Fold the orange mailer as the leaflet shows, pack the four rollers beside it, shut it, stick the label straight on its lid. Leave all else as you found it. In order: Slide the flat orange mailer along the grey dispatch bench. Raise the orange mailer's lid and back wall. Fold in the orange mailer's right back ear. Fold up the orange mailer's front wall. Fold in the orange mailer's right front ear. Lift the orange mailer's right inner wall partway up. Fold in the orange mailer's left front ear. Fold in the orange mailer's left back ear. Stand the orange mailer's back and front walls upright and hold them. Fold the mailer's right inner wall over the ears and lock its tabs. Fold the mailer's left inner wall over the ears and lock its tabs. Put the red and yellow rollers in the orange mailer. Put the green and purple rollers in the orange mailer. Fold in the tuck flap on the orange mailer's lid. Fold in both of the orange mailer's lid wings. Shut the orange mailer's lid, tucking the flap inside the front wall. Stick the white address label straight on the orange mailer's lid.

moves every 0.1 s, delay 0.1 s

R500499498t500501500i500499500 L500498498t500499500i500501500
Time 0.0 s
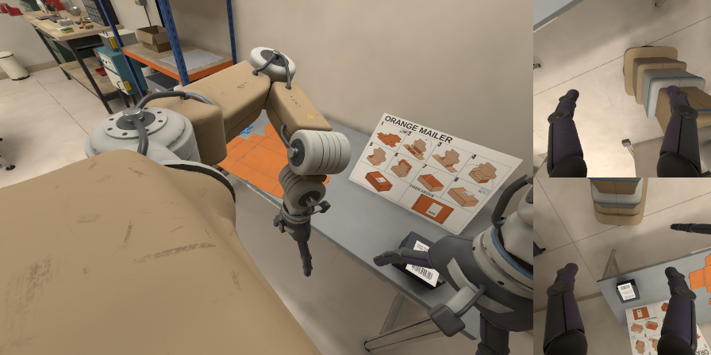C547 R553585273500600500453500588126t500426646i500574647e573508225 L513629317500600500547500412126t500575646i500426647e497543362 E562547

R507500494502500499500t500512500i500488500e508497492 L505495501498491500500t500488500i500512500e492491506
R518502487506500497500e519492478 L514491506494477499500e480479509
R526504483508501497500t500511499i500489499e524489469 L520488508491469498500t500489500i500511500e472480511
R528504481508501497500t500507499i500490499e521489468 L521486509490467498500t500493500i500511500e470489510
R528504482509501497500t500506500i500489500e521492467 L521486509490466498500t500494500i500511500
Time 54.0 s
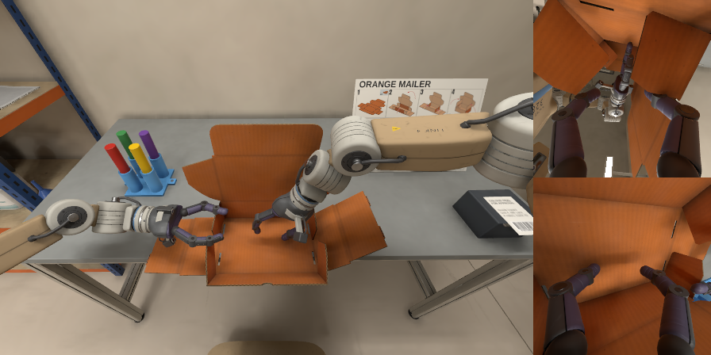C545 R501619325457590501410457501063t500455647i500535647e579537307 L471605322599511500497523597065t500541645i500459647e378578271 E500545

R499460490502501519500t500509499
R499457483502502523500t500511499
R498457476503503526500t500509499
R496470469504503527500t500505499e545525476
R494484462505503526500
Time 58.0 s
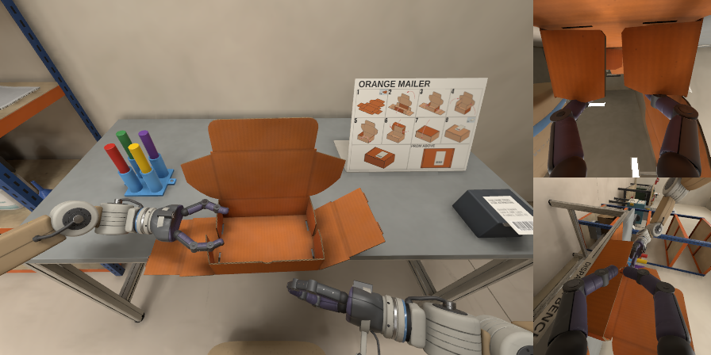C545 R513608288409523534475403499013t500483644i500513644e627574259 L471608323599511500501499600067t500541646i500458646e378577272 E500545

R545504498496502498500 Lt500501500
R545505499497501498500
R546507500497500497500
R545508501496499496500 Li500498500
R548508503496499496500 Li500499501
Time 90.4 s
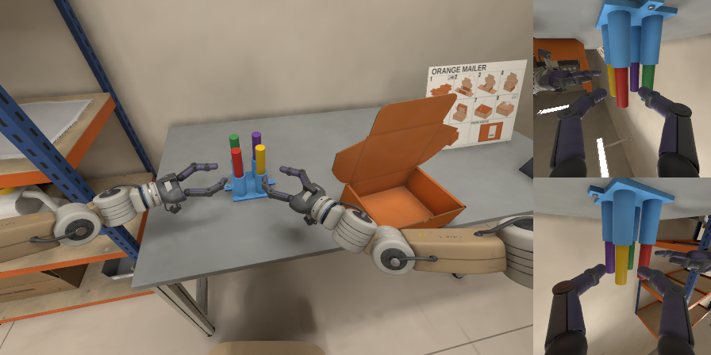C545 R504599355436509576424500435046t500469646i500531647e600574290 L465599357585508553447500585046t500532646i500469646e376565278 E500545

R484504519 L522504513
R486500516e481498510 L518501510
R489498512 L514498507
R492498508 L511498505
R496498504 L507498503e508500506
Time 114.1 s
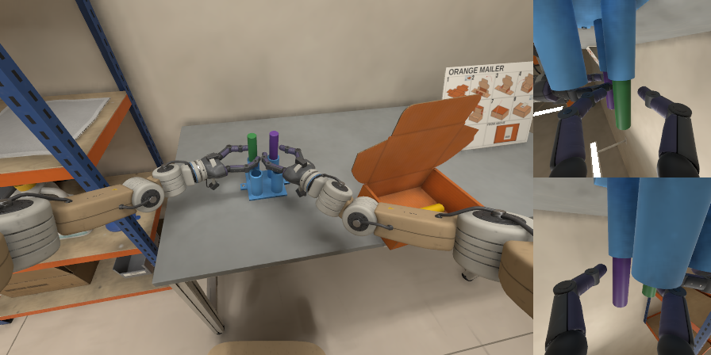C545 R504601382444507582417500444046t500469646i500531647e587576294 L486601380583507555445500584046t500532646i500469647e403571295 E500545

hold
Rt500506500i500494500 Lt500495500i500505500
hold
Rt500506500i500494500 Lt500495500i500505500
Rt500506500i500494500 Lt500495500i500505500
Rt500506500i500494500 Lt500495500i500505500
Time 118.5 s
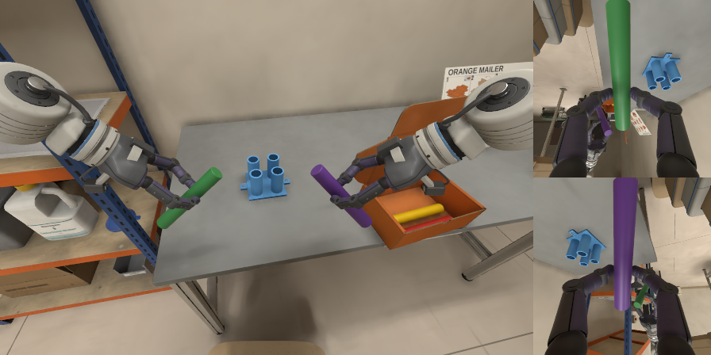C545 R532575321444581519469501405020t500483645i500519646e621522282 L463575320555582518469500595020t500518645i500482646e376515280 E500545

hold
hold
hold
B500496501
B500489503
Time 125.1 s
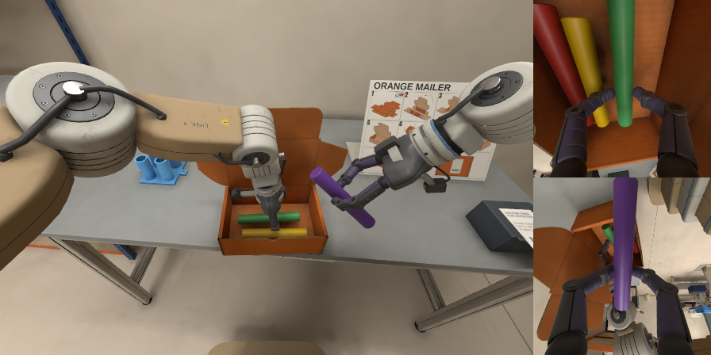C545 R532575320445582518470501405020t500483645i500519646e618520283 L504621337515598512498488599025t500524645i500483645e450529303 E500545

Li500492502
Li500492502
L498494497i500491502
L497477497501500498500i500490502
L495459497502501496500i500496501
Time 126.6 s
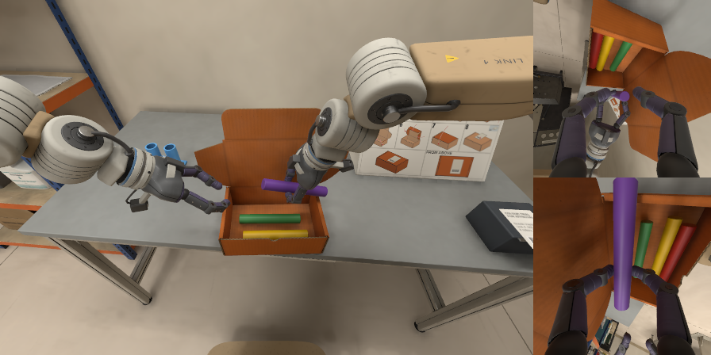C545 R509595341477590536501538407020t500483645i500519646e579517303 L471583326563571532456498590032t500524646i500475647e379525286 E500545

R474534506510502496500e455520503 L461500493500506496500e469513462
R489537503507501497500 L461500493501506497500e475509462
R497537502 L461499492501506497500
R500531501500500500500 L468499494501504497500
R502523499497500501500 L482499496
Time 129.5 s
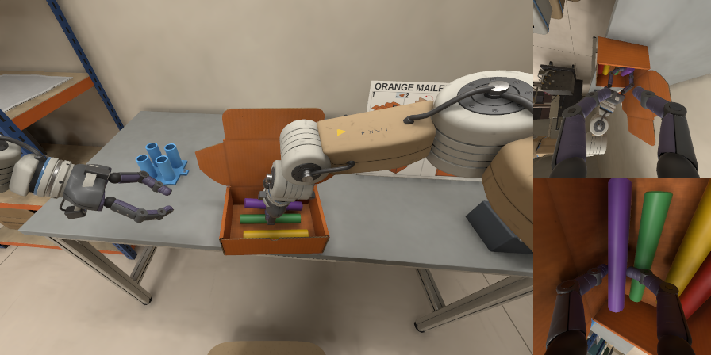C545 R499617344483589542502543410026t500474647i500516643e559531306 L447583322572564526466500594032t500524646i500476647e360534260 E500545

R514452482479498508500t500499500i500502501
R521456482482503514500t500499500i500501500
R528462484489510520500i500501501
R537467483493515524500e580506482
R543471481495517525500i500502501
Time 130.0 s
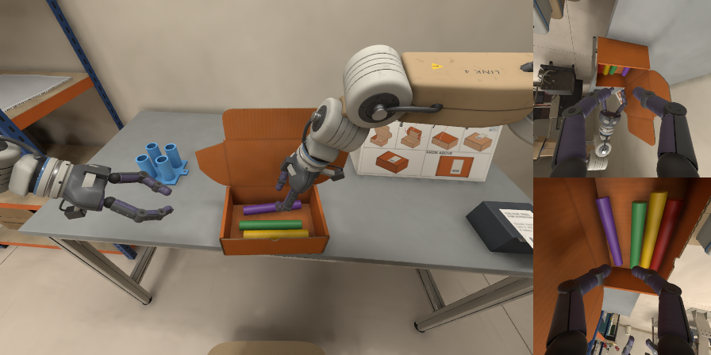C545 R507595335464591520491517402030t500475646i500522646e583522304 L447583322572564526466500594032t500524646i500476647e360534260 E500545

R549476480496517525500
R553480480497517524500
R551488482498510518500
R546495485500500511500
R543499487501495507500
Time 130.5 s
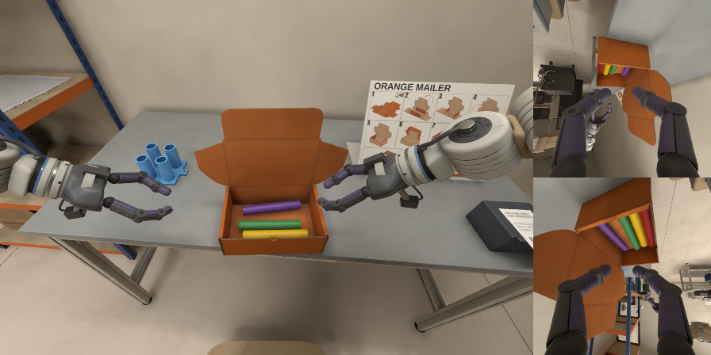C545 R532583327436571530459501409032t500475646i500524647e625533280 L446583322572564526466500594032t500524646i500476647e360534260 E500545

R541500487501494506500
R527499491501495503500
R511498496501498501500
R501499499
hold
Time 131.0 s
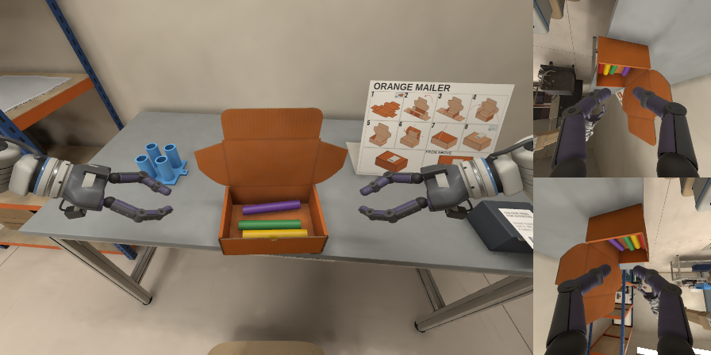C545 R548583322428564527466501406032t500475646i500524647e636537262 L446583322572564526466500594032t500524646i500476647e359534260 E500545

R499499498t500498500i500503500 L501497500t500503500i500498500
R492502493499495498500 L505478514501503497500
R483506488499489495500t500498500 L509454532502508493500
R476508487499486493500e486493530 L512447539503510490500
R473508488498485493500e480491534 L513452536503509490500
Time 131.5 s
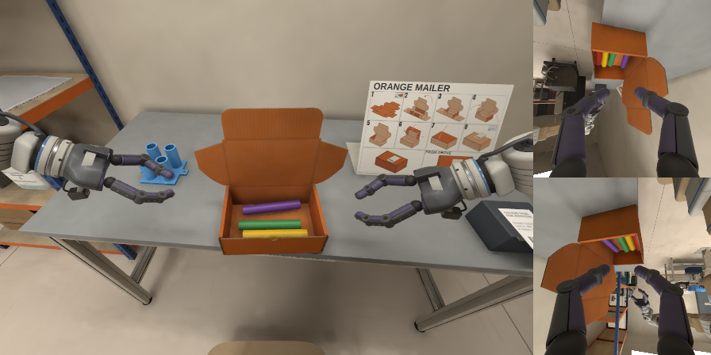C545 R544585319429567520474501404036t500474646i500526647e634537266 L448573329577560523471500596037t500527646i500474647e362531266 E500545

R470508488498485493500 L512458533504510490500
R468509490499486493500 L511467528504510490500
R464510493499489495500 L511475526504509489500
R461510495500493497500 L510483523503509490500
R456511497 L511490518503507492500
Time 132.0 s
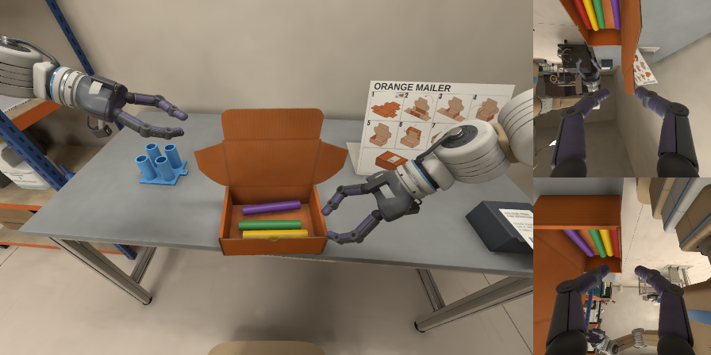C545 R528591313435576500499499400037t500473646i500527647e621534285 L455553347590543510490498599037t500527646i500474647e374526281 E500545

R453511501 L514497513502504494500
R454512501500500500500e460506527 L522504506501502496500
R461514502e464506521 L529510499
R471516502 L521508495
R479518501 L508502497
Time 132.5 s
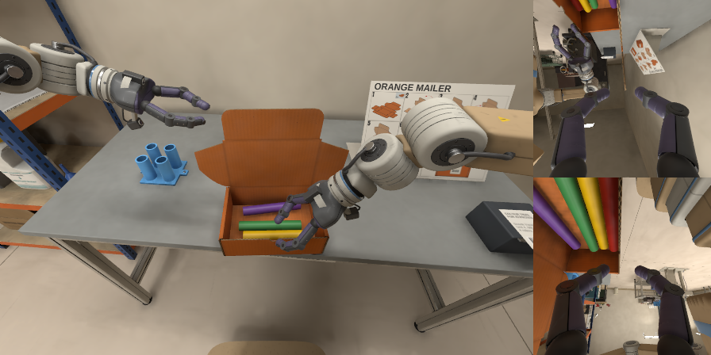C545 R503599314436577497503499400037t500473646i500527647e600537300 L466553353594534503498496600037t500527646i500474647e383529290 E500545

R488513500
R496504500
hold
hold
hold
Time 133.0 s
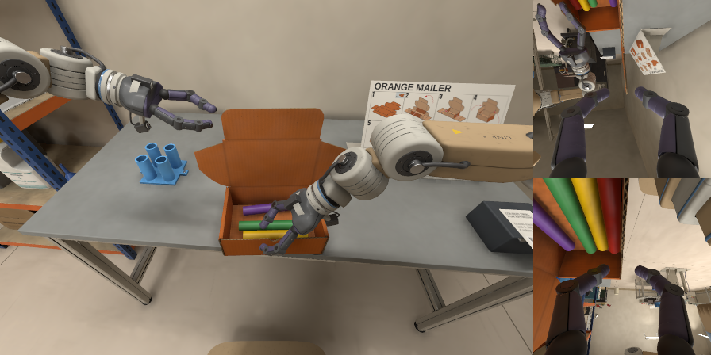C545 R497604314436577498502499400037t500473646i500527647e595541302 L468554352594534503498496600037t500527646i500474647e383530290 E500545

hold
R502499499 L501499498
hold
L501499498
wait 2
R498505500t500504500i500496500 L510502500t500497500i500504499
R495512500t500505500i500495500 L520505501499500501500t500496500i500506499
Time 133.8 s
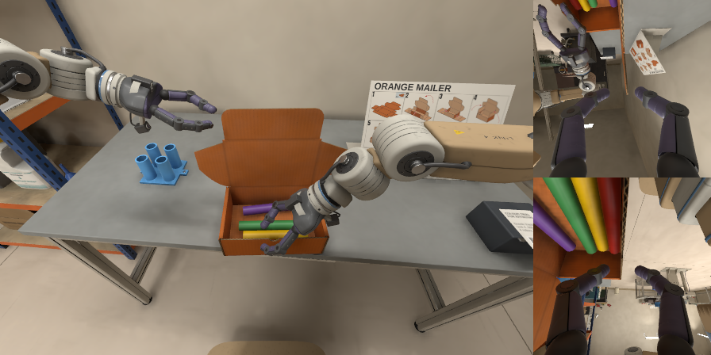C545 R497604314436577498502499400037t500473646i500527647e595541302 L468554352594534503498496600037t500527646i500474647e383530290 E500545

R493515500t500505500i500495500 L525506502t500496500i500505500
R494514499t500505500i500495500 L522505502499500500500t500496500i500504500
R496508499t500505500i500495500 L513502500t500496500i500504500
Rt500505500i500495500 L505500499t500496500i500505500
Rt500505500i500495500 L501499498500500500500t500496500
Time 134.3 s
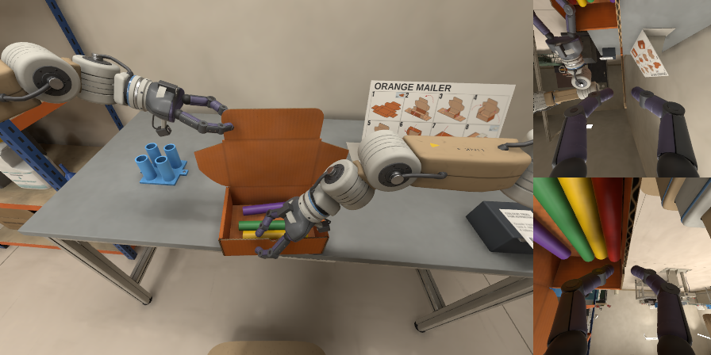C545 R494611315436577498503499400023t500481646i500520647e591545303 L477557354594535502498498600025t500521646i500480646e388532295 E500545

Rt500505500i500495500 Lt500496500i500504500
Rt500505500i500495500 Lt500496500i500505500
Rt500505500i500495500 Lt500496500
Rt500505500i500495500 Lt500496500i500505500
Rt500505500i500495500 Lt500496500i500505500
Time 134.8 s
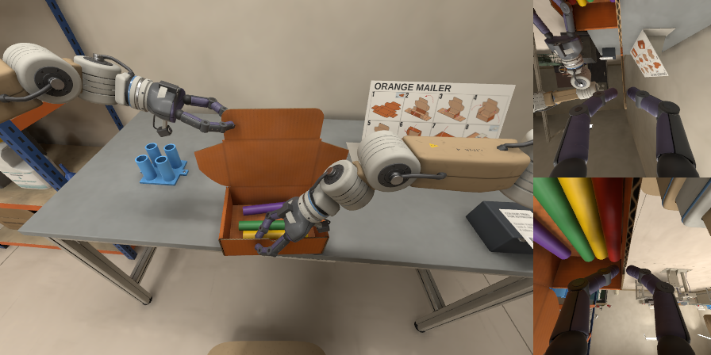C545 R494611315436577498502499400008t500488646i500513647e591546303 L478557354594535502498498600013t500515646i500486646e388532295 E500545

Rt500505500i500495500 Lt500496500i500505500
Rt500504500i500495500 L500498500t500496500i500505500
R498499505t500505497i500491496 L498498505t500495500i500505500
R495499512500501500500t500516491i500476486 L497499511500501500500t500495500i500504500
R494499515t500524484i500463473 L495499515t500496498i500508497
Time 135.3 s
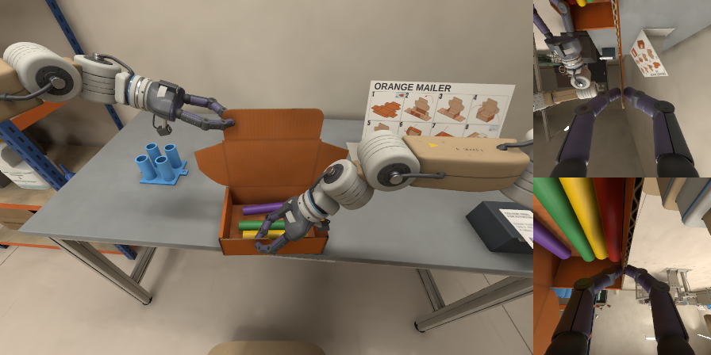C545 R494611316436577498502499400000t500493646i500509648e591545303 L477557355594535502498498600001t500510646i500492647e389532295 E500545

R494498515t500526482i500461471 L495499515500501500500t500485492i500523486
R494498515501501500500t500526483 L495499515t500476485i500536474
R494498513 L496498514t500473483i500538471
R497501507 L498498507i500538472
R499503502500501501500 L500498501501500500500
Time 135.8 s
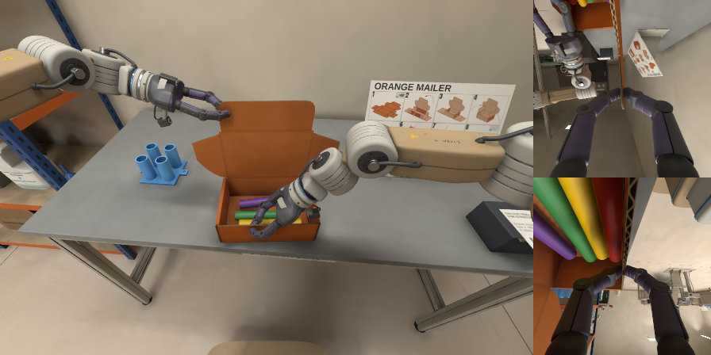C545 R490611324436577499501499400000t500495645i500508646e585545305 L474557364594534500500499600000t500507645i500494646e398530300 E500545

R501503499
hold
hold
L501499496507500500500
L501499492515500500500
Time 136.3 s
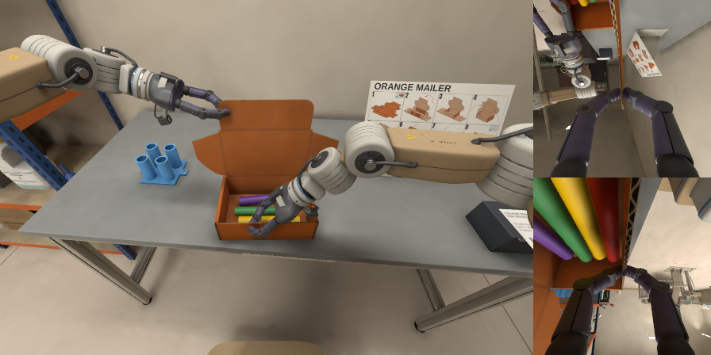C545 R490612325435576499501499400000t500495645i500508646e585546305 L474557364594534500500498600000t500507645i500494646e399530300 E500545

L500500490518500499500
L500500491518500499500
L500501492518500499500
R501503498500500499500 L500501492519500499500
L500502491518500500500
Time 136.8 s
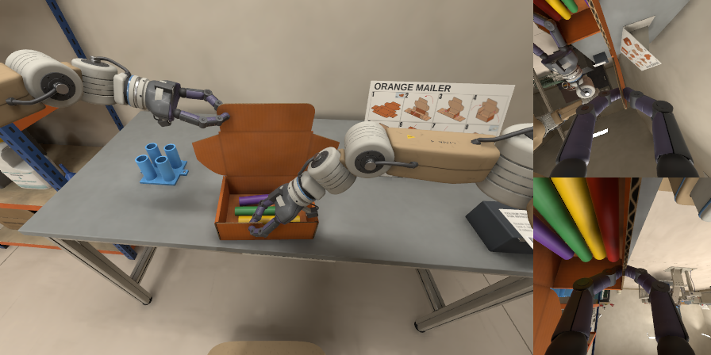C545 R490612325435576499500499400000t500495645i500508646e585546305 L474557361594531511500467594000t500507645i500494646e388533295 E500545

L500503491518500500500e488502491
L500504492518500500500
L500505492518500500500
L500507492518500500500
L500508493518500501500
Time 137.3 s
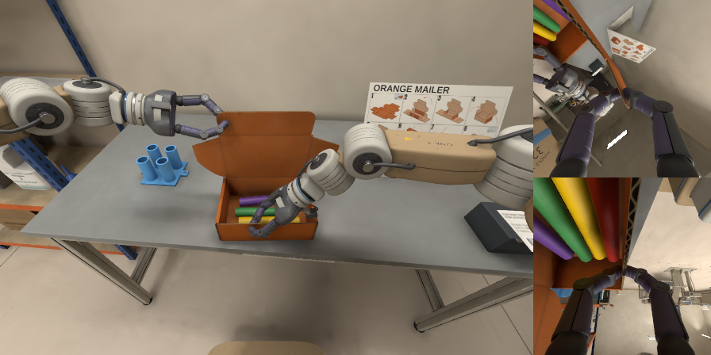C545 R490613326436576499501500400000t500495645i500508646e585546305 L474560357595525520500437577000t500508645i500494646e381536290 E500545

L500509494518499501500
L500510495518499501500
L500511496518498501500
L500511496517498502500
L500511496517498502500t500472483i500536474
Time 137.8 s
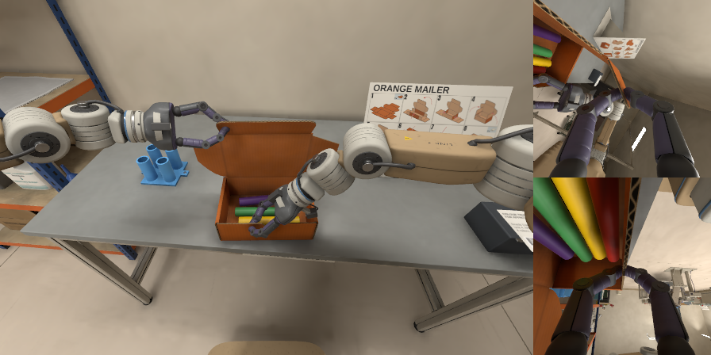C545 R490613326436576499501500400000t500495645i500508646e585546306 L474562355594517529500414551000t500509646i500496645e376540286 E500545

L500511496518498501500
L500511497518498501500
L500511498518497501500
L500511499518497501500
L500511499518498501500
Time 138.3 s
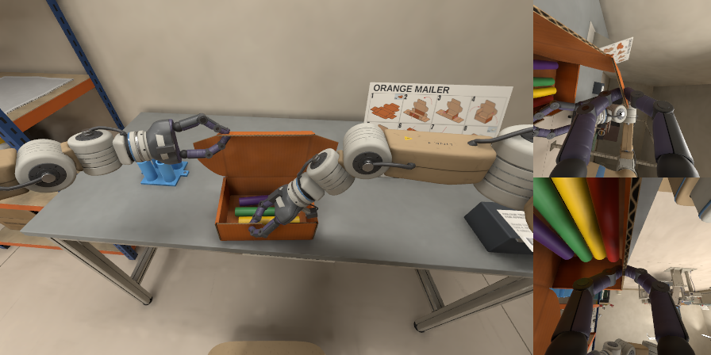C545 R490613326436576499501500400000t500495645i500508646e585546305 L474566353593507537500402519000t500508645i500495645e374546284 E500545

L500511499517498500500e503511503
L500511499518497500500e505514504
L500511500518497500500
L500511500518498500500
L500512501518498500500
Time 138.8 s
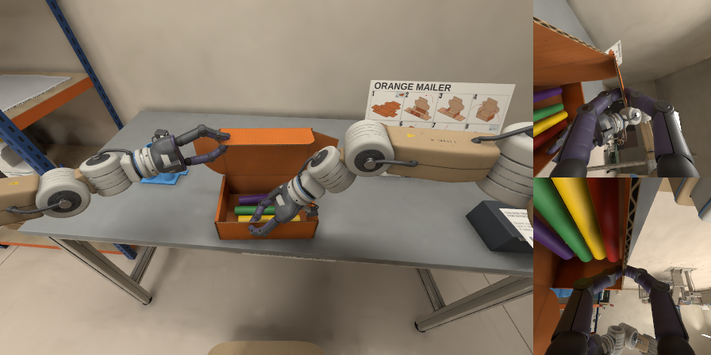C545 R490611326436576499500500400000t500495645i500508646e585545305 L474570353591494541500401486000t500508645i500495645e376551284 E500545

L500512503518498499500
L500512505518498499500
L500512506518498499500
L500512506518498499500
L500512506517497500500
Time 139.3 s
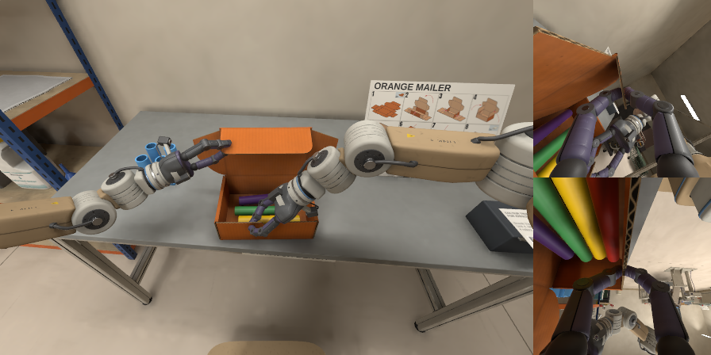C545 R490611326436576499500500400000t500495645i500508646e585546305 L474575355590478539499412453000t500508645i500495646e382562286 E500545

L500509504510498500500
hold
hold
Lt500472482
R501502498t500519489i500469481 L500500498498500500500t500478487i500528482
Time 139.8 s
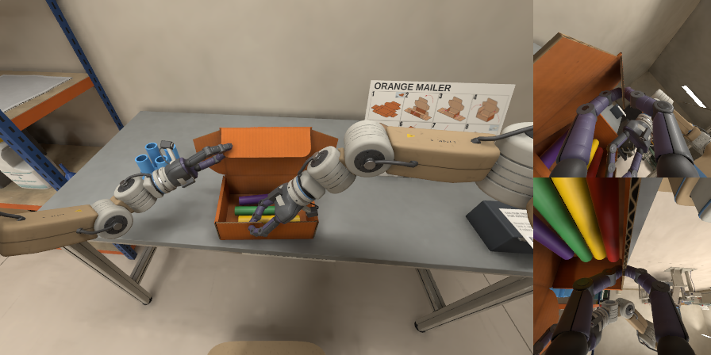C545 R490611326435576499500500400000t500495645i500508646e585546305 L474578357589472537500420440000t500508645i500495646e388568288 E500545

R501500498t500507497i500488495 L500494495489501501500t500492496i500511495
R501498498t500499500i500501500 L500489492479503502500t500501500i500499500
Rt500497500i500503500 L500486491475504502500t500503500i500497500
Rt500496500i500504500 L500485491474504502500t500504500i500495500
Rt500482500i500517500 L500485493474504502500t500517500i500480500e487470497
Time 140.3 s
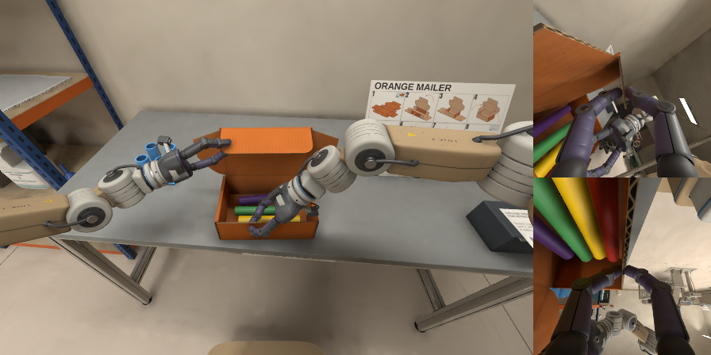C545 R490611325436577499500499400002t500492645i500510646e585545305 L474574354590485540499406466002t500512646i500493646e380560285 E500545

Rt500478500i500519500 L500484496474504502500t500522499i500480500
Rt500484500i500514500 L501484498474504501500t500521498i500484500
R502497499 L501485498475504500500t500506500
R505486499 L500487498477504500500t500497501
R510476499 L497489496480503501500t500494501
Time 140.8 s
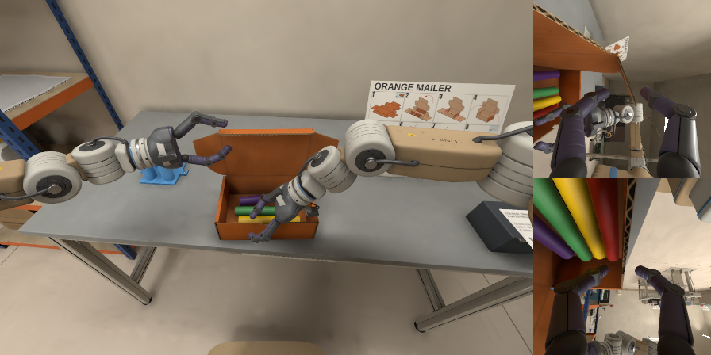C545 R490610325436577499500499400039t500472645i500527646e585545305 L474567352593505536499401515044t500534645i500473646e375546283 E500545

R519474497500500501500 L486492492488502501500t500496500
R528476495 L476494488t500498500
R538478493500500502500e538488484 L472496492494499501500
R546480492500500503500e544490480 L473497498488498502500
R548482495500500504500e543495477 L476497504482497503500
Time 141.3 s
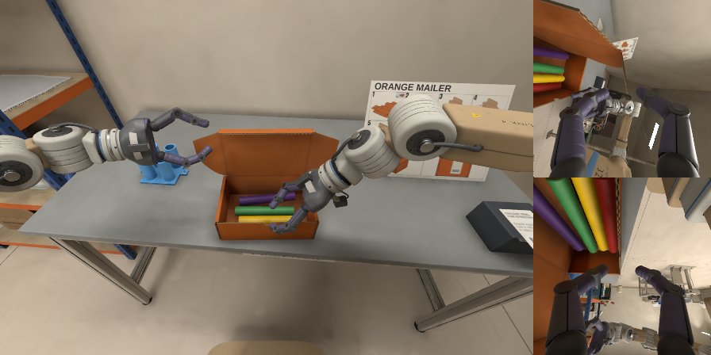C545 R505598323434575500500500400040t500471645i500528646e599538301 L463565349593513533500407535039t500528646i500473646e369541277 E500545

R547482500500501504500e539496475 L477498507477496504500
R547482506500501504500e533494474 L477499509476496504500
R548483510500501505500 L477500509475496504500
R548482515500501505500 L480499509475496505500
R545483518499501505500 L483500508475495505500
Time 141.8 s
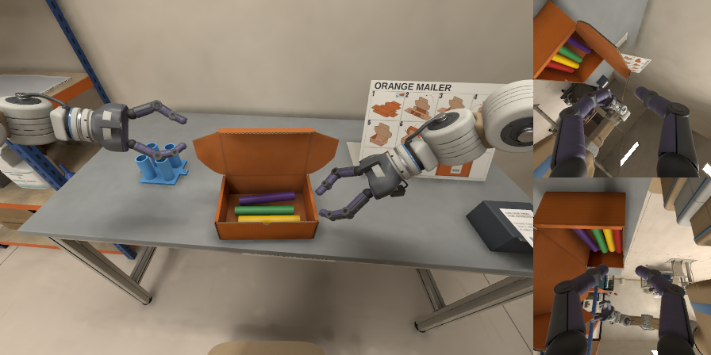C545 R531588326428569503497501400040t500471645i500528646e620535286 L449565354589533530502431572039t500528646i500473646e368535275 E500545

R537483523499501505500 L487502507475495504500
R532482529500502504500 L490504508475496504500
R525480535500501504500 L494506511475497505500
R521479539501500505500 L498509514474497505500
R518481541501500504500 L502511515475496504500
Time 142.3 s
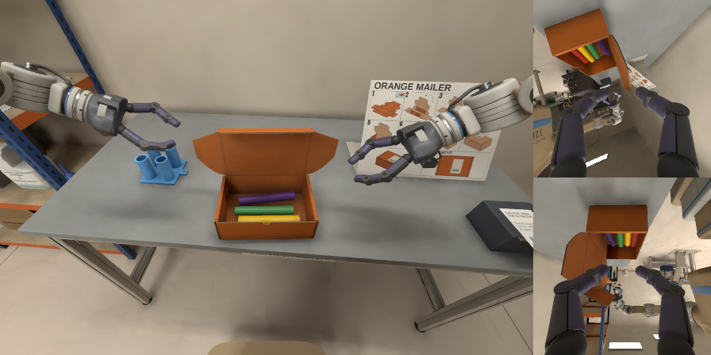C545 R549578343422562504495500400040t500471645i500528646e622532283 L443568359584551516499473596039t500528646i500473646e376527285 E500545

R515484541500500504500 L504511514477496504500
R503489540500501503500 L503507509486498503500
R492496535501501502500
R490499518
R494499504
